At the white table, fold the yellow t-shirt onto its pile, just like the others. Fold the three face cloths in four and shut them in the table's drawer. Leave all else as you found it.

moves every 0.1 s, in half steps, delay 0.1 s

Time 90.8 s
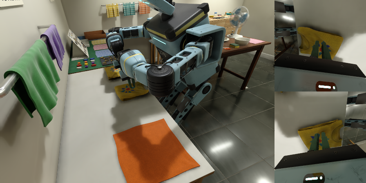C535 R472622475517598493593486535011e450566555 L485622441509598516406514468011e518568365

Re510474500 L500500500e509472506
R500498500e508478502 L500498500e507478506
Re506486501 Le505486503
R500498500 L500498500
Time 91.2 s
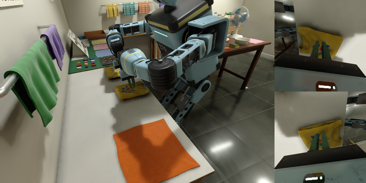C535 R472622475517598494593486535011e452560555 L485622441509598516406514468011e520562366

hold
hold
hold
L500498500
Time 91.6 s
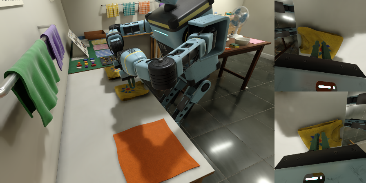C535 R472622475517598493593486535011e452560555 L485622441509598516406514468011e520562366

hold
R500500500
R500500498 L500500498
R501500496 L503500497500498500500 B500499499
R504500493500498500500 L506498493 B501497498
R506500491 L506498491 B501495498
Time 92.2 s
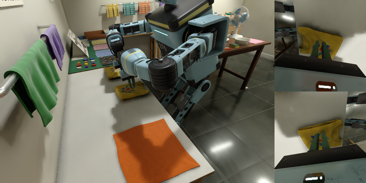C535 R473622475517598494593486535011e452560555 L485622441509598516407514467011e520562366

R507500487 L507500487 B501494497
R508498483 L510500486500498500500 B502494497
R511498480500498500500 L512500482 B502493496
R511500478 L513500479500498500500 B502491495
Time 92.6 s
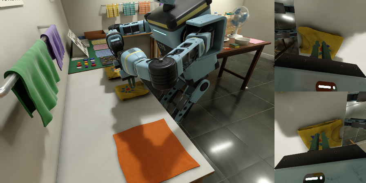C535 R473622475517598493593486535011e451560554 L485622441509598516407514467011e520562366

R514500477498498500500 L516500477 B503490494
R514500477498498500500 L518498476500498500500 B503489494
R515500473500496500500 L519500474500496500500 B503488494
R518500469e501494463 L520500470 B503487493
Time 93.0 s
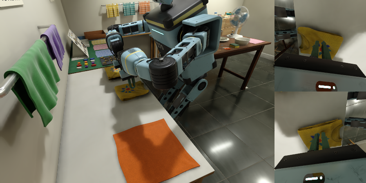C535 R472622475517598493593486535011e449561555 L485622441509598516406514467011e521561366

R518500467500496500500 L522500470498498500500 B504487493
R519500465 L522500468498496500500 B504486492
R519500465500498500500 L525502465 B504485492
R521498464500496500500 L525500465500498500500 B504484492
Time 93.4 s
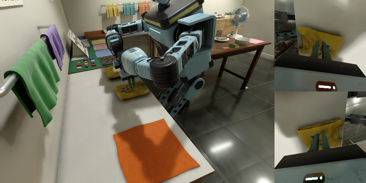C535 R473622475517598493593486535011e447561554 L485622441509598516407513467011e522561367

R522500462 L527498465500496500500 B504484492
R522500462500496500500 L525498465 B504484491
R522500460 L525500463500496500500e545488476 B505484491
R524500461500496500500 L525500463 B505484491
